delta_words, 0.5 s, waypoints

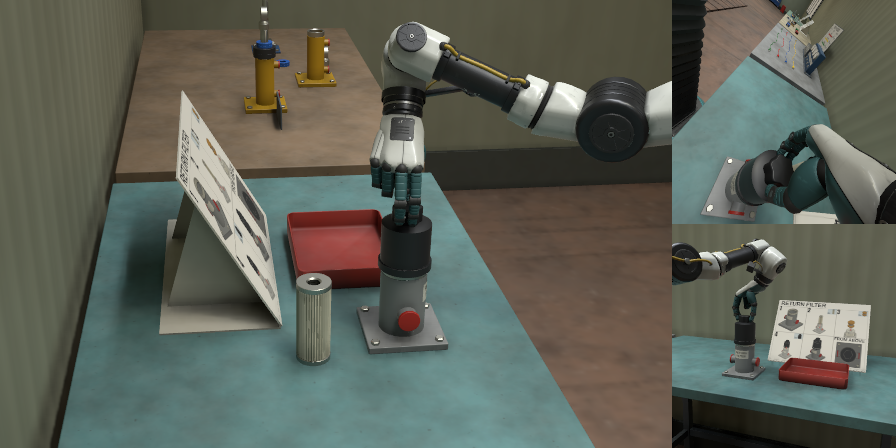R 116 570 1252, 0 100 0, -11 0 -99, 41, tips 19 17 125, 25 73 126, 6 73 126, -10 43 56, -22 42 51. Base. Camera 783, 1 43 90, 100 -2 0

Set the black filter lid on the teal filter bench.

R right 1 down 1 away 1 cw 29 open 16t496494499i500509499m500510499r500498507l501497506 B500500500
